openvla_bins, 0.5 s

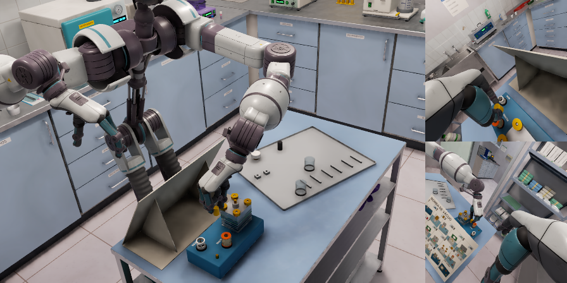R -309 9 1189, 8 84 54, 93 13 -35, 119, tips 21 -14 152, 30 130 154, 6 130 155. L 10 200 1353, 7 84 54, 81 -37 46, 4, tips 21 -41 153, 24 -75 155, 9 -55 81. Base. Camera 1075, -8 -84 -53

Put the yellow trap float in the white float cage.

128 128 128 128 128 128 255 128 128 128 128 128 128 128 128 128 91 178 119 128 126 127 0 128 128 128 128 128 128 128 128 128 128 128 128
